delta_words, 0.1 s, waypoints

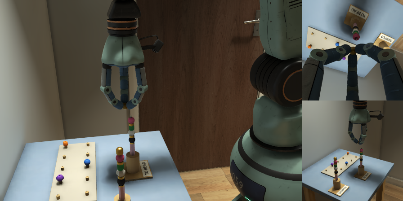R -61 247 600, -1 100 0, 8 0 -100, 9, tips 0 -12 146, 12 7 146, -10 6 146. Camera 434, 0 38 93, 100 0 0

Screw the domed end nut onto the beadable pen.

R right 12 down 3 away 1 tipright 1 close 9t500505498i494497497m507496496
